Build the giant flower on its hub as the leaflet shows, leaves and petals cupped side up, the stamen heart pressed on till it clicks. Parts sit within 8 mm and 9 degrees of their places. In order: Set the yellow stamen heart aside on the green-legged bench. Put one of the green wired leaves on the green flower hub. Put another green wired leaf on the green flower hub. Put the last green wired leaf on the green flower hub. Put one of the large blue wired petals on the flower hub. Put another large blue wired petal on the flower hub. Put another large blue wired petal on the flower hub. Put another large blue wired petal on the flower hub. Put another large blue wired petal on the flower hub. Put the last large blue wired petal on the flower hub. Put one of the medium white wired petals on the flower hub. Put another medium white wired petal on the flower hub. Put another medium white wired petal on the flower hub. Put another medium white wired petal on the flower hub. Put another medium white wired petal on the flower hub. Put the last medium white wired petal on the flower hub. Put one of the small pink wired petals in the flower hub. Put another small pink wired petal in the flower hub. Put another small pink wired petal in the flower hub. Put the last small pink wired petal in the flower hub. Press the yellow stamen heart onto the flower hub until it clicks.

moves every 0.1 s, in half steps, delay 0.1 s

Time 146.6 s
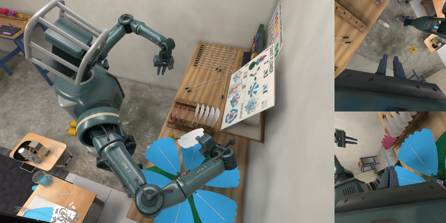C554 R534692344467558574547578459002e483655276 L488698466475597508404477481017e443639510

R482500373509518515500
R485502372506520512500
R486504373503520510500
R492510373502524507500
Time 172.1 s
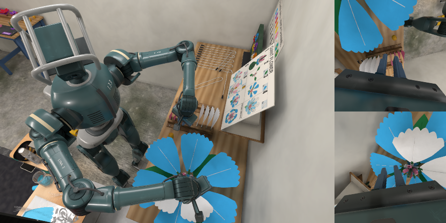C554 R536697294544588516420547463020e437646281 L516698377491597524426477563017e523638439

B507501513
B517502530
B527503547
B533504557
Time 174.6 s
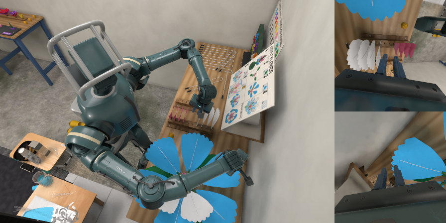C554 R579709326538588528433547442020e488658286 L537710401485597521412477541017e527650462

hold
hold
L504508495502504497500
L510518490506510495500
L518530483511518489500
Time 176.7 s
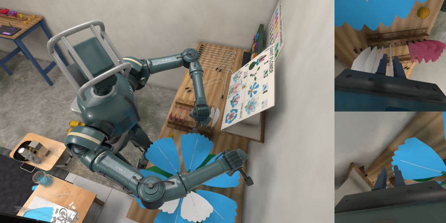C554 R579709326538588528433547442020e488658286 L543732400504593535420482557013e531658452

hold
L500498500
L500490500
L500480500500500497500
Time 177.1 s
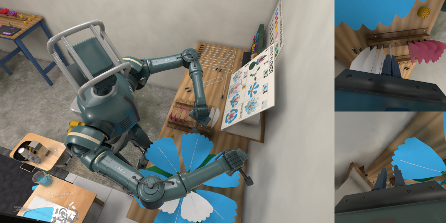C554 R579709326538588528433547442020e488658286 L543732400504593536420481557002e530658452

L497466500
L494464501499500494500
L493462500e495474506
L491456498496494499500e494472508
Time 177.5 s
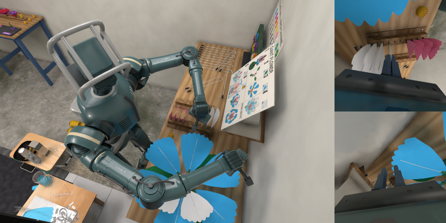C554 R579709326538588528433547442020e488658286 L542725400506594535419484557001e530653454

L480444490488480506500
L469436478479464514500
L464438472474452518500
L462442471471446521500
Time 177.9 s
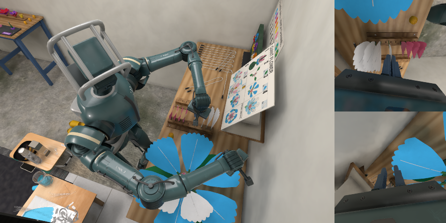C554 R579709326538588528433547442020e488658286 L537713397494597524411484542001e528650459

L462444471470442525500
L464448472471442528500
L467454474474444528500
L471458475475444529500e481504544
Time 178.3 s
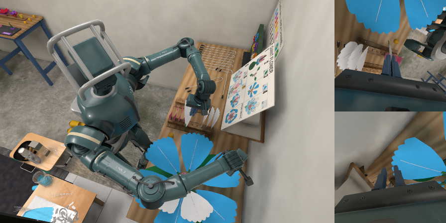C554 R579709326538588528433547442020e488658286 L528700390471596495404471505001e525650468

L480468470475442529500
L490480467478440526500
L499498462479440524500
L507512455480438523500
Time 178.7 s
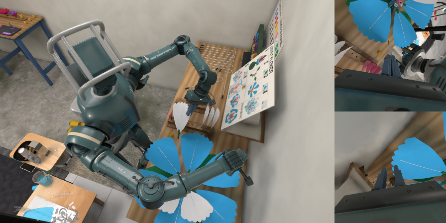C554 R579709326538588528433547442020e488658286 L525694384462585463418451471001e521654476

L509528452483438525500
L508538450484438528500
L502546451484440528500e494526511
L495550454485448529500e498520506
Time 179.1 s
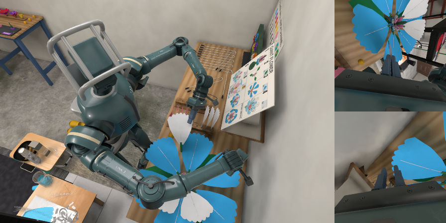C554 R579709326538588528433547442020e488658286 L526701373470571436451432446001e519660480

L493548457488458526500
L495544461490468520500
L496534469493482512500
L499522479496492505500
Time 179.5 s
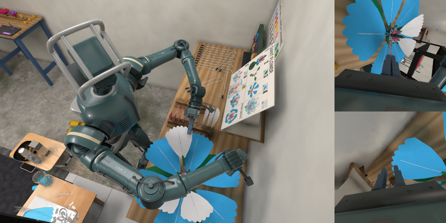C554 R579709326538588528433547442020e488658286 L525711364479561423481421442001e521664478

L500510490
L500504497500500500500
hold
hold
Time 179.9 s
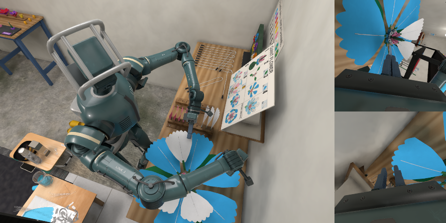C554 R579709326538588528433547442020e488658286 L525713362480560422483420443001e521665477

L500500500
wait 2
L500500497499500502500
L498498493498498506500
L497500490498498506500
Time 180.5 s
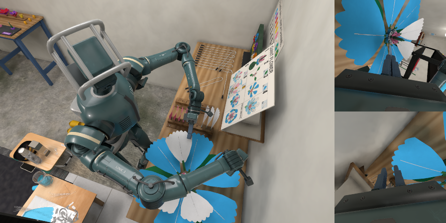C554 R579709326538588528433547442020e488658286 L525713361479559422485419443001e521665477

L500504490
L503506492
L502506494
L500506493
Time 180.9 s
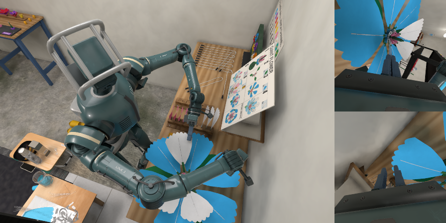C554 R579709326538588528433547442020e488658286 L525714359479558421486419444001e522666475

L502508491
L503508492
L502508494
L500506493
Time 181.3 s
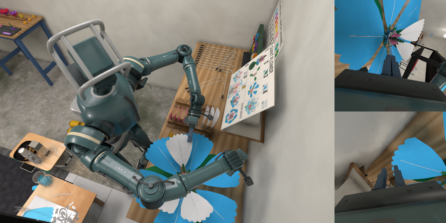C554 R579709326538588528433547442020e488658286 L525716357478558421486419444001e523667473

L502506491
L503508492
L502508494498500499500
L501508496
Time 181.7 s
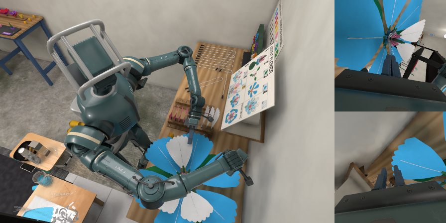C554 R579709326538588528433547442020e488658286 L525717356479558421486418444001e524668472

L502508494
L502508494497500500500
L502510494
L502508494
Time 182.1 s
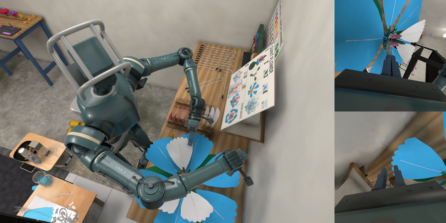C554 R579709326538588528433547442020e488658286 L526719355479556420486417445001e524670471

L500506493
L499506494
L500504497
hold
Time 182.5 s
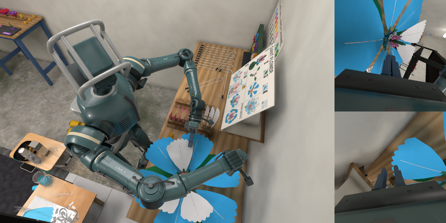C554 R579709326538588528433547442020e488658286 L526720353479556420486417445001e525670469

hold
L500500500500500500516
hold
hold
hold
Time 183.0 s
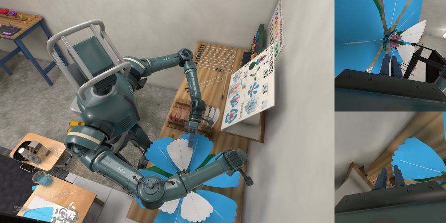C554 R579709326538588528433547442020e488658286 L526720353479556420486417446016e525670470

hold
hold
L501496506
L503490515
L506482528
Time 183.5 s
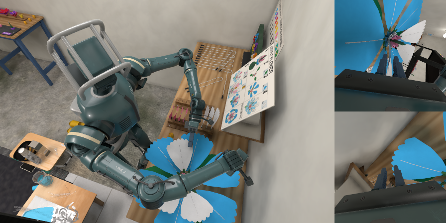C554 R579709326538588528433547442020e488658286 L526719355479556420486417445017e524670471

L511472539
L519472555500506493500
L526480571505514481500
L534490584508522470500
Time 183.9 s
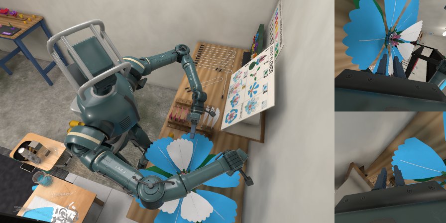C554 R579709326538588528433547442020e488658286 L530714367479559422477419445017e519668481

L540498589508530463500
L542504590508534460500
L543506589506534462500
L541504584504532462500
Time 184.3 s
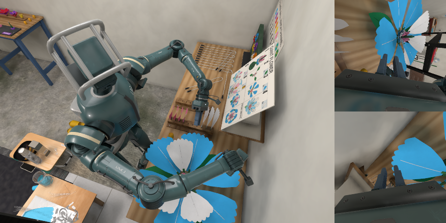C554 R579709326538588528433547442020e488658286 L540714387480569430443434451017e512668489

L539502583502532464500
L537502584503532467500e476492525
L536500581502532468500e480490520
L536502575500532470500
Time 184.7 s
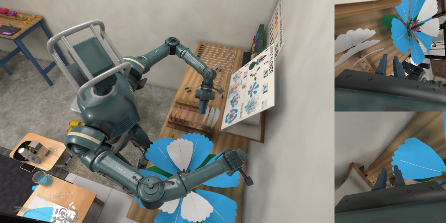C554 R579709326538588528433547442020e488658286 L548714405482574435418452468017e506667495

L534508571499532472500
L534514564497532475500
L535520560495530476500
L531526549496528479500
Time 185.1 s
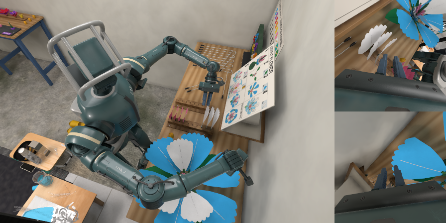C554 R579709326538588528433547442020e488658286 L556717420482576438405470490017e504668497

L525530537496524482500
L520526520497518488500
L510522507499510492500
L503516500
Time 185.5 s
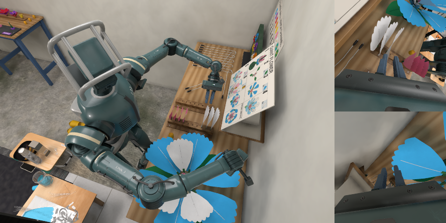C554 R579709326538588528433547442020e488658286 L560723425482576438402479504017e505670496

L501508498498502499500
hold
L500500500500500500500
hold
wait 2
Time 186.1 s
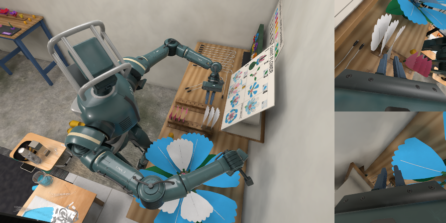C554 R579709326538588528433547442020e488658286 L560724425481576438402480505017e505670496

L497506490
L496514482501500498500
L496520479
L496524479
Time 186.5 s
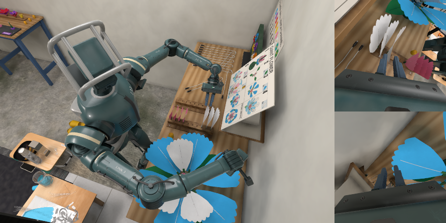C554 R579709326538588528433547442020e488658286 L560726422482577439402481505017e506671495

L495524481
L495518486500500500483
L496510492
hold
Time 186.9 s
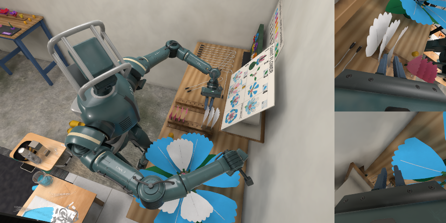C554 R579709326538588528433547442020e488658286 L558730418482577438402481505008e507672494

L500500500
L502498501
L499488502
L499478502500498497500
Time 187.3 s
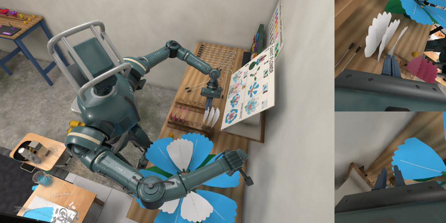C554 R579709326538588528433547442020e488658286 L558730418482577438402480505001e507672494

L496470502
L496464502498500496500
L494456501
L494446495497496500500
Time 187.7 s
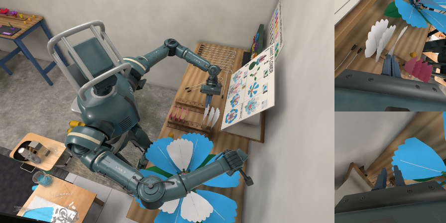C554 R579709326538588528433547442020e488658286 L557722419484577438402483505001e505670496

L495426481495484506500e495476506
L496410466493476512500
L498408453491470518500
L500416444487464523500
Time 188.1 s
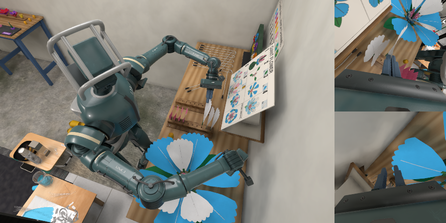C554 R579709326538588528433547442020e488658286 L556703412488572432404474489001e504665497

L500428437488464526500
L500440434489464527500
L498458430492464527500
L496478426491464528500
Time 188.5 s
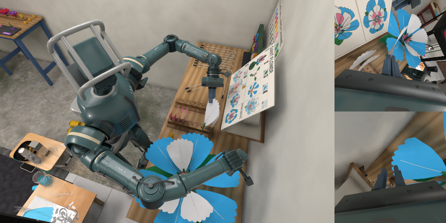C554 R579709326538588528433547442020e488658286 L556690398495565424417455467001e508663494

L493500424492466530500e525492474
L491522420496468532500e530490468
L489540413494468534500
L487552412496468535500
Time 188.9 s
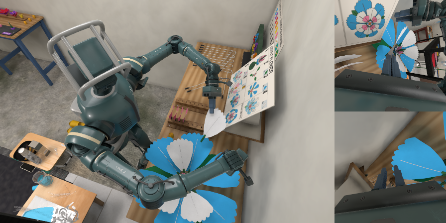C554 R579709326538588528433547442020e488658286 L554694379499561421441436451001e514662487

L485558411495468536500
L482560408492470537500
L481556417491476531500
L478550433493482522500
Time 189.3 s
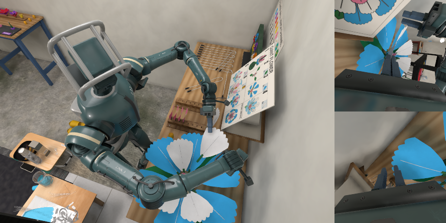C554 R579709326538588528433547442020e488658286 L550707360500557418472422445001e523664475

L480536457495488514500
L484522478
L492510491
L497504498500500500500
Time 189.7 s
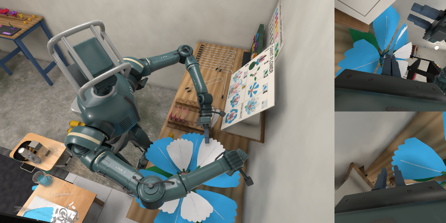C554 R579709326538588528433547442020e488658286 L547712354501556417480419445001e525665470

hold
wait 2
L501500498
L500500497497502498500
L496502495
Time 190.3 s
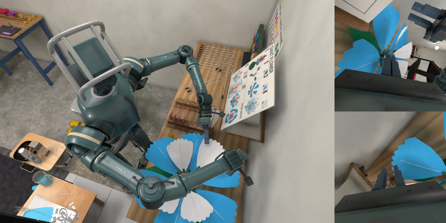C554 R579709326538588528433547442020e488658286 L547712353501555416479418446001e525666470

L495506494
L495506494
L494506495
L494506495
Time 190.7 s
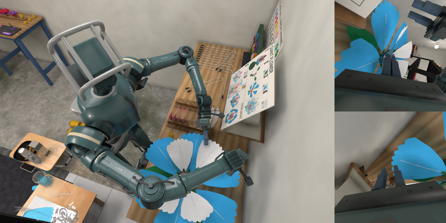C554 R579709326538588528433547442020e488658286 L545714352501554416479418447001e525666469

L495506496
L495508496
L494508495e503496492
L494508495e503494492
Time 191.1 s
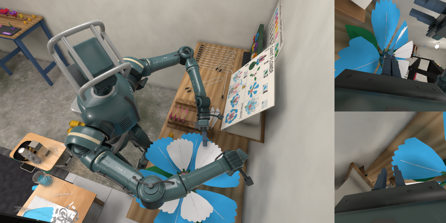C554 R579709326538588528433547442020e488658286 L544715351501554416479418447001e526665468

L495506494e503496492
L495506494e502498494
L495506496e502500494
L495508496497500500500e500506500
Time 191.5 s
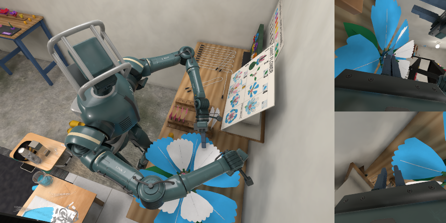C554 R579709326538588528433547442020e488658286 L543717350501554416478418447001e526665467

L495508496e500508500
L495508496499500502500e502504494
L496508495
L496508495499500502500
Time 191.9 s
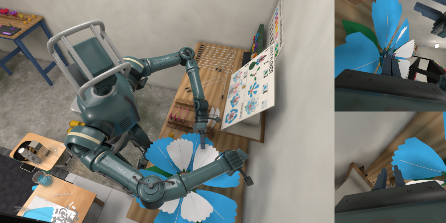C554 R579709326538588528433547442020e488658286 L542719349500553415479417448001e527666466

L495508496
L495506496
hold
hold
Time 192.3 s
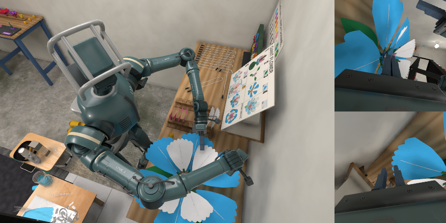C554 R579709326538588528433547442020e488658286 L541720348500553415480417448001e527666465

L498502499500500500516
hold
hold
hold
